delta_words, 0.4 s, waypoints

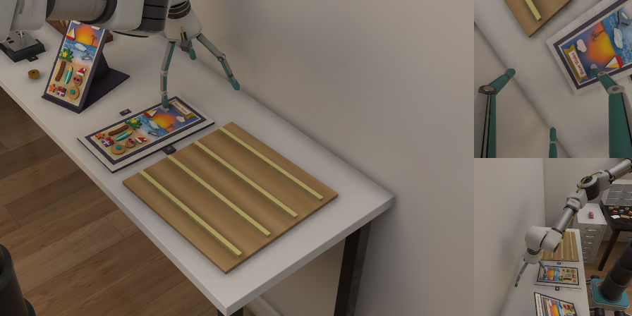R -91 878 1311, 17 98 14, -93 11 36, 175, tips 0 -96 200, 84 48 200, -83 48 200. Base. Camera 925, 0 65 76, 100 0 0

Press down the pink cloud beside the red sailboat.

R down 2 tipaway 0i500501499m500500500
